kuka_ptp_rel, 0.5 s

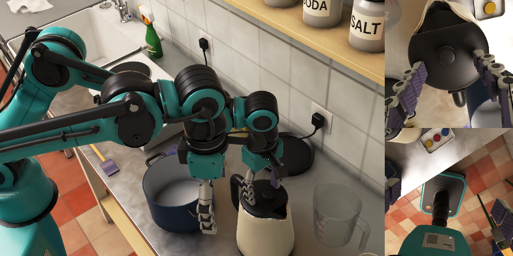R joints -23 27 89 0 90 23, 579 50 1301, 0 0 -100, 0 -100 0, 116. L joints 7 41 119 0 90 -52, 648 254 1089, -1 0 -100, -71 -71 0, 67. Torso joints 296. Camera 710 -437 1960, -22 70 -68, 98 18 -13

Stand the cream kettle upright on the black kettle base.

R: PTP_REL {A1 0.09, A2 0.28, A3 0.01, A4 0.04, A5 0.07, A6 -0.09}
L: PTP_REL {A1 5.41, A2 -1.92, A3 9.18, A4 -0.01, A5 0.05, A6 -5.42}
L: GRIP(62.6)
